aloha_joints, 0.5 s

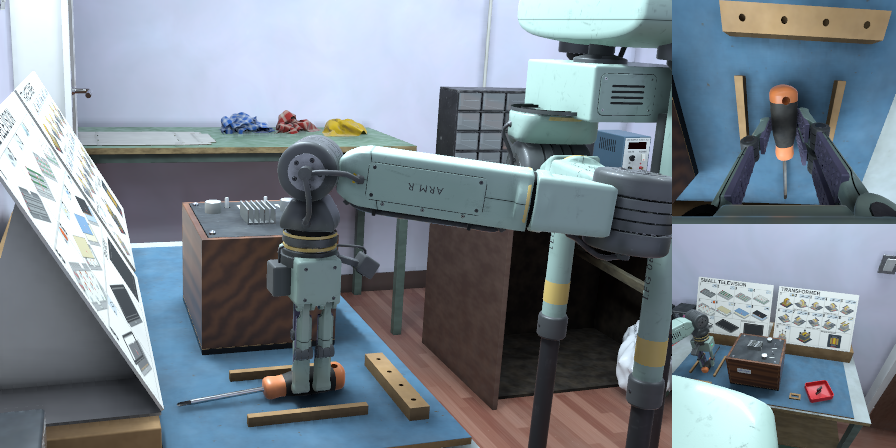R joints -81 93 84 104 85 95 152, 661 240 41, 0 0 -100, -8 100 0, 32. Torso joints 611. Base. Camera 869 1120 441, -25 -94 -24, -97 25 4
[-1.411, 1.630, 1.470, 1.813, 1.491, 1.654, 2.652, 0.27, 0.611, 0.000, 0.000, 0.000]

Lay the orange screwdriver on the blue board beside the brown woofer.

[-1.340, 1.659, 1.420, 1.881, 1.443, 1.686, 2.505, 0.00, 0.610, 0.000, 0.000, 0.000]
